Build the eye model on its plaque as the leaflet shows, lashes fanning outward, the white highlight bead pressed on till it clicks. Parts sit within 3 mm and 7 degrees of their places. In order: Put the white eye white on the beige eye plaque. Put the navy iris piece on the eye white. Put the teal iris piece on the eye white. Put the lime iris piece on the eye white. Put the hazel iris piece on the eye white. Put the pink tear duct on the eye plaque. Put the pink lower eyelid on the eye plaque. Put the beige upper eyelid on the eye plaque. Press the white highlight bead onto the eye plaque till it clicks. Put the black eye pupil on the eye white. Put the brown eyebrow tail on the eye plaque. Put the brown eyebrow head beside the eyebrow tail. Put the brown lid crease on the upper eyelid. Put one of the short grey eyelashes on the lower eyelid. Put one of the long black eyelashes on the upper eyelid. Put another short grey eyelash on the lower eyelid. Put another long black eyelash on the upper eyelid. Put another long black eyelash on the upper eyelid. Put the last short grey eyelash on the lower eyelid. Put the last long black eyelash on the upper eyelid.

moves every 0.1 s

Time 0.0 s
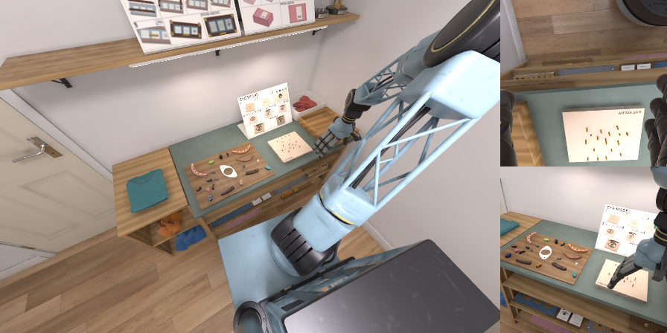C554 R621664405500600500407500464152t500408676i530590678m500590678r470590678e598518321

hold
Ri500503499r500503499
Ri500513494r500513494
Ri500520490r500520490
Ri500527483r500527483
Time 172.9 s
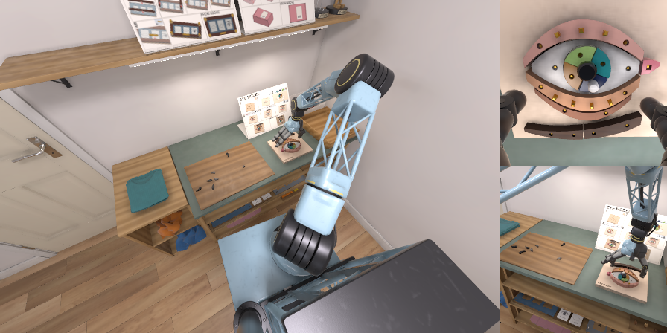C554 R579705461500600501408500460131t500422676i530625657m500577679r470620661e592561374

R493489495500503500500t500510500m500490500
R485489491500506500500m500490500e492487495
R474493484499512500500t500506500m500489500e484484496
R463498477499517500500t500505500m500489500e475480497
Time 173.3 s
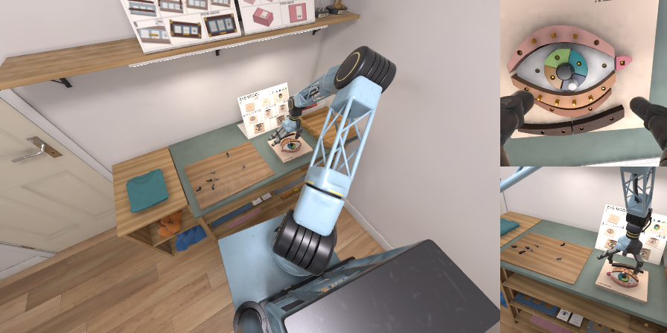C554 R571701456500600501404500471110t500431676i530625657m500564679r470620661e589555372

R452499471499521500500t500506499m500489499e465476498
R447500467500524500500t500507500m500489500e459475497
R444500465500526500500t500508500m500489500e455476496
R443500464499526500500t500508500m500489497
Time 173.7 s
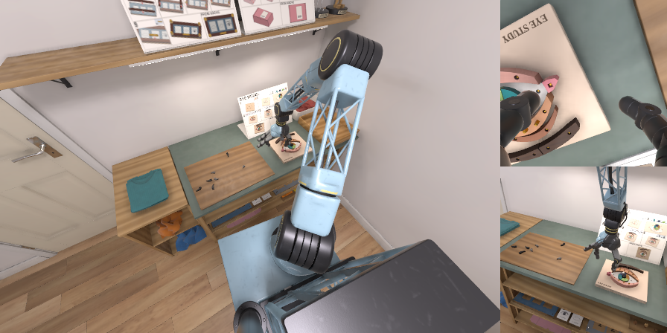C554 R550701443500600501400500505089t500438676i530625657m500550678r470620661e573545371

R444499465499525500500t500509500m500489492
R444499465499525500500t500509500m500489487
R444500465499526500500t500509500m500490486
R443500465499526500500t500509497m500490490
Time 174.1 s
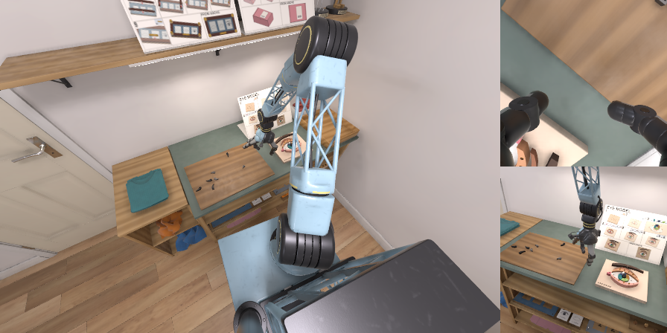C554 R528701429501600500408500540063t500448676i530625657m500535663r470620661e553538368

R444500465499526500500t500510492m500491495
R445501466500525500500t500511487m500490498
R449504468500523501500t500510484m500490499
R455509471499521501500t500510489m500495500
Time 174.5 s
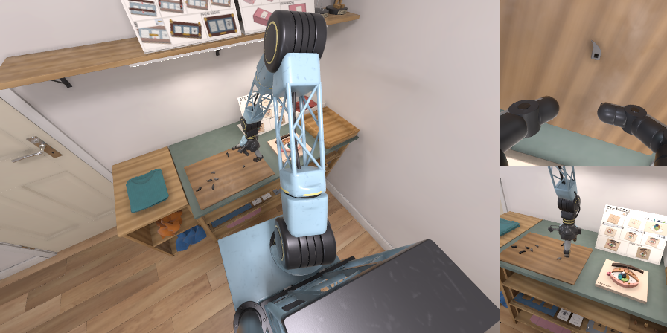C554 R507702416500600500427500569037t500463661i530625657m500523660r470620661e533533363

R466516478499516500500t500508494m500495500
R477520486500510500500t500507498m500495500
R488518492500505500500t500506500
R496510497t500505501
